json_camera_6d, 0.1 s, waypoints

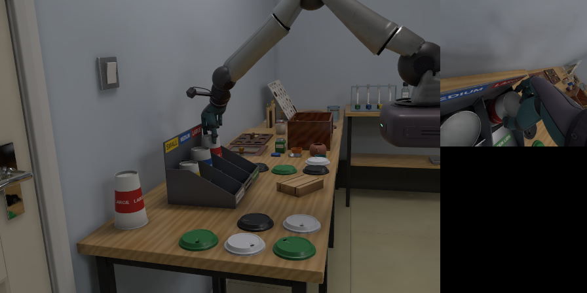R -34 -30 1375, 4 97 23, -38 -19 91, 38, tips 15 10 125, 15 83 125, 6 43 73, -10 40 64, -21 39 58. Base. Camera 427, -5 -97 -22
{"arm": {"position": [-0.034, -0.030, 1.375], "rotation": [-0.926, 0.125, -0.356, -0.375, -0.195, 0.906], "gripper": 0.038, "thumb": [0.015, 0.010, 0.125], "index": [0.015, 0.083, 0.125], "middle": [0.006, 0.043, 0.073], "ring": [-0.010, 0.040, 0.064], "little": [-0.021, 0.039, 0.058]}, "base": [0.000, 0.000, 0.000]}

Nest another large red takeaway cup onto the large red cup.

{"arm": {"position": [-0.034, -0.024, 1.377], "rotation": [-0.922, 0.135, -0.364, -0.385, -0.195, 0.902], "gripper": 0.023, "thumb": [0.015, 0.013, 0.125], "index": [0.015, 0.080, 0.125], "middle": [0.006, 0.043, 0.072], "ring": [-0.010, 0.041, 0.064], "little": [-0.021, 0.039, 0.058]}, "base": [0.000, 0.000, 0.000]}
